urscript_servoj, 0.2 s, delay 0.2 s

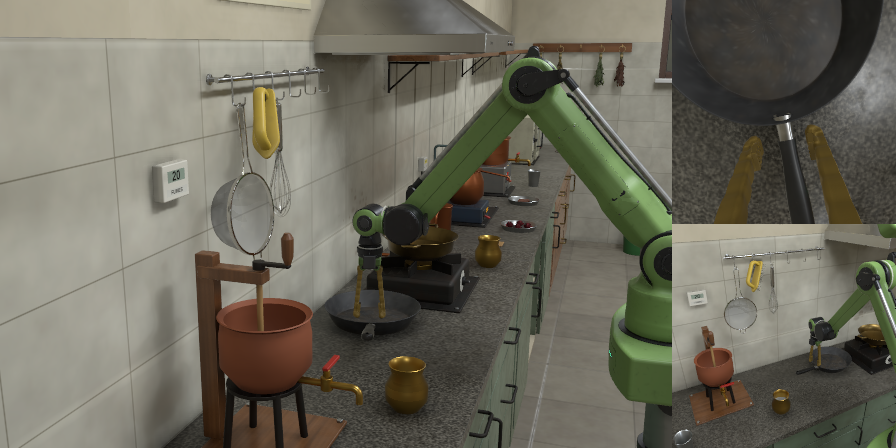R joints 3 41 140 0 89 -109, 772 -43 87, 0 0 -100, -96 -27 0, 50. Torso joints 299. Camera 206 1754 787, 34 -91 -24, -94 -34 0
servoj([0.0573, 0.7106, 2.4364, -0.0028, 1.5526, -1.8971])
rq_move(122)
set_torso([0.299])

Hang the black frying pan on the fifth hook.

servoj([0.0610, 0.7783, 2.5013, -0.0028, 1.5535, -1.8920])
